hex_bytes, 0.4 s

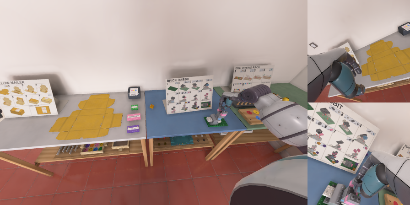R 508 561 546, -1 100 1, 4 -1 100, 2, tips 21 42 153, 24 73 155, 9 56 79. L -613 317 235, 0 100 1, 32 1 -95, 36, tips 21 -30 154, 30 -86 154, 5 -87 154. Base. Camera 711, 0 69 73, 100 0 0

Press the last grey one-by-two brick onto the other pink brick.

800800800800800800E867F67868097ED8847FF8007F2826800800800800800800B34800800800800800800800800800800800800
